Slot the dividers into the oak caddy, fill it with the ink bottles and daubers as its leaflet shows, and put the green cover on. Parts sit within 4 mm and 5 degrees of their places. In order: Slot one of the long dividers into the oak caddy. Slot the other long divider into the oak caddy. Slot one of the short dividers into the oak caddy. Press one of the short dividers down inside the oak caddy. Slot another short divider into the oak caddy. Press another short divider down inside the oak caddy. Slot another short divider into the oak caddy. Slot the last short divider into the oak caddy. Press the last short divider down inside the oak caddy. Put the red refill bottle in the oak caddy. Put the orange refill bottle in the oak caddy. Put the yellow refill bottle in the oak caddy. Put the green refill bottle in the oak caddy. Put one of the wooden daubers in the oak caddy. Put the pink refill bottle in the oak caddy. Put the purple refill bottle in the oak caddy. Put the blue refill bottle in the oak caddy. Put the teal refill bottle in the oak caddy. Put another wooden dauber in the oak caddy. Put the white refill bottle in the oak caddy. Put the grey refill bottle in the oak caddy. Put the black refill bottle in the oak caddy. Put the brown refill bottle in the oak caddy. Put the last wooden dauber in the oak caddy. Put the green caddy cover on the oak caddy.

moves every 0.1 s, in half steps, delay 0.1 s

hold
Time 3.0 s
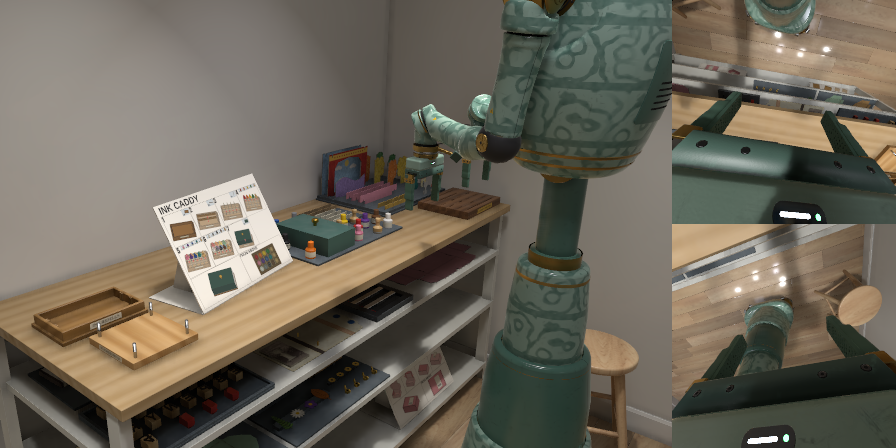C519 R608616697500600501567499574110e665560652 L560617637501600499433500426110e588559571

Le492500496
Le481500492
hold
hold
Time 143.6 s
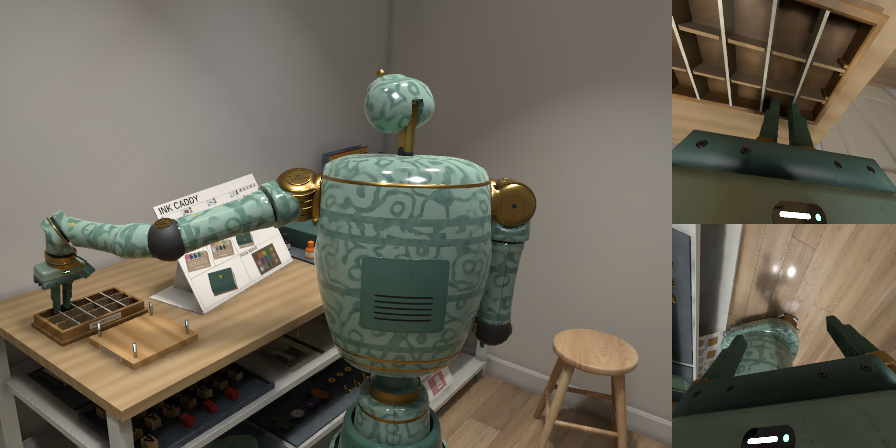C519 R599730653501600500600499493110e598675581 L334672588484598512438499422014e411614559

hold
hold
hold
hold
L500490500
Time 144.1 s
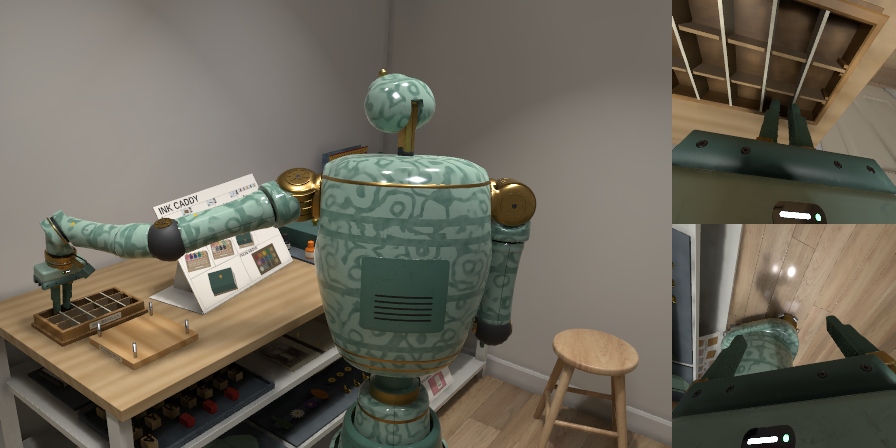C519 R599730653501600500600499493110e598675581 L334672588484598512438499422014e411614559

L501476498
L505458499498504496500
L513446498493508491500
L521450496486516485500
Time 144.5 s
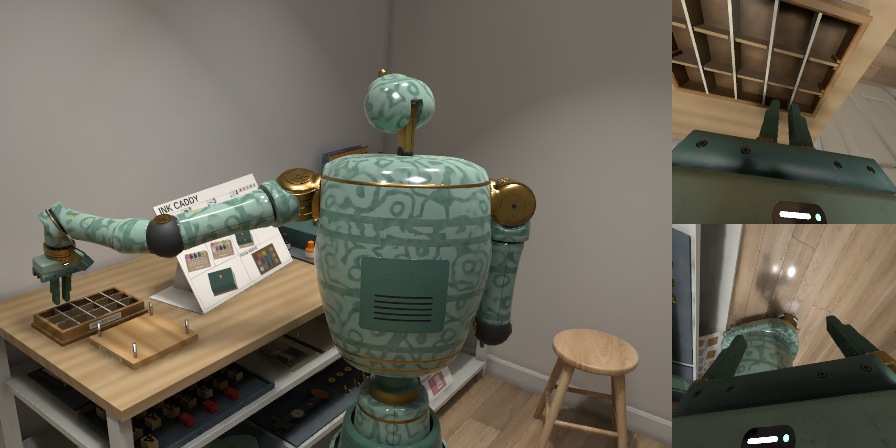C519 R599730653501600500600499493110e598675581 L335666588486598511436500423014e411612558

L529460494482522480522
L534466495480524479500
L537466492477524479500
L546460490478526482500
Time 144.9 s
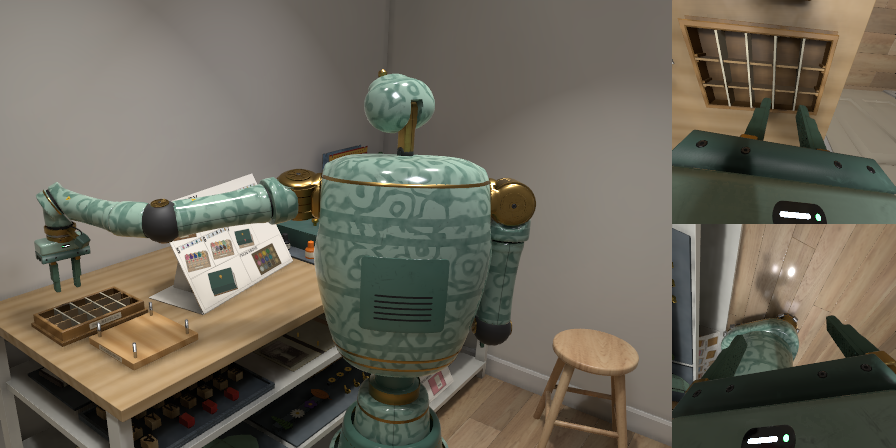C519 R599730653501600500600499493110e598675581 L341657587500600499425500434036e409604561

L553454490480530483500e503472488
L558456486480532486500e510474476
L560462485483532490500e516472465
L562466482485534491500e522470460
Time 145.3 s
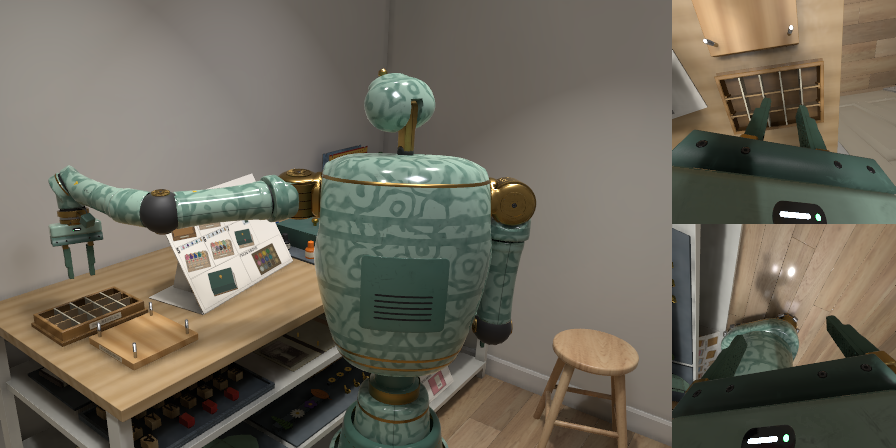C519 R599730653501600500600499493110e598675581 L354647584508598481411499455036e411597556

L561468483486534492500e523470462
L555474486488530493500e522472467
L544482489490524494500e517478475
L531488491493516496500
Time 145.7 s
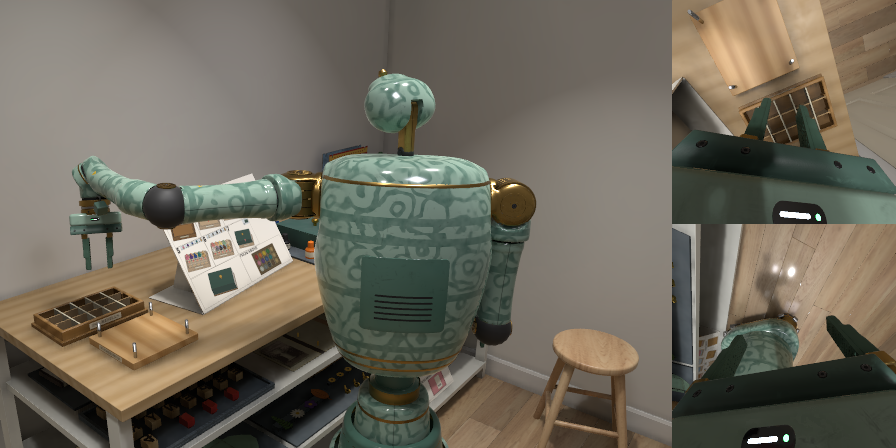C519 R599730653501600500600499493110e598675581 L364641581507596472404499474036e414592550

L519492492497510498500
L509496496
hold
hold
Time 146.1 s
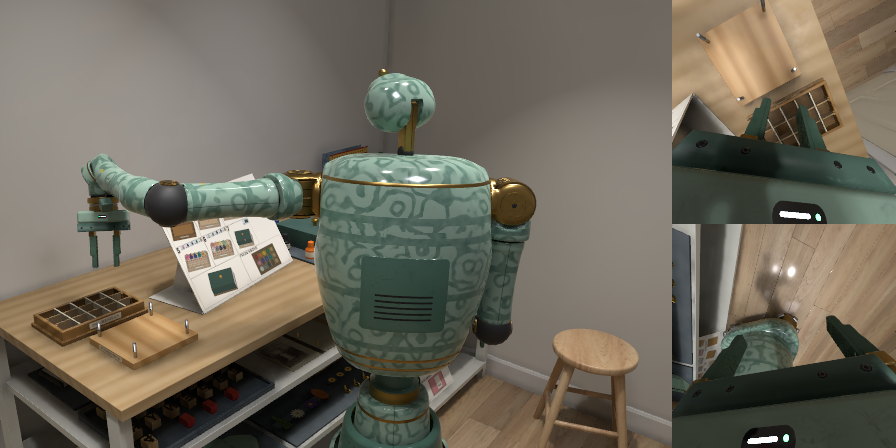C519 R599730653501600500600499493110e598675581 L367640580506595469402500480036e416590547

hold
R500494500 L503494499e502452504
R500480500e500484500 L503482499501500498500e508372519
R502466501e500468500 L501468498e509326540
R502460501e500458500 L499460497e509338552
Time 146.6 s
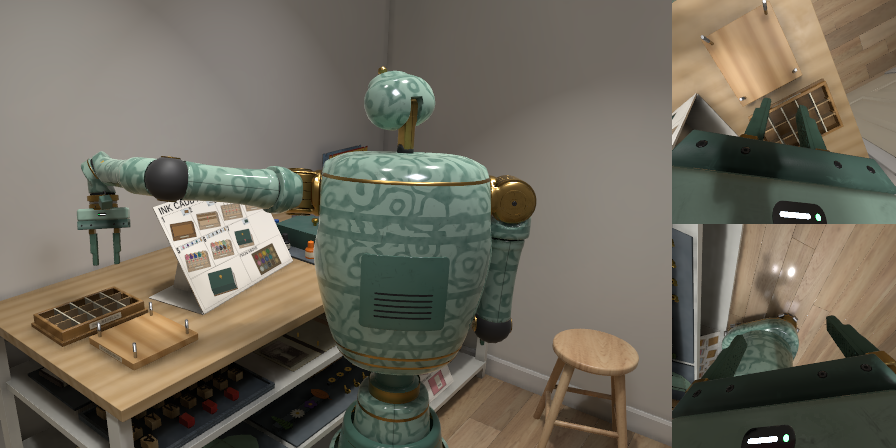C519 R599726653501600500600499493110e598672581 L368636580507595469402501480036e417568551

R500466500e501462498 L498464499e507376551
R499482497e501478498 L500478500e506418548
L499494502500500500500e504458533
hold
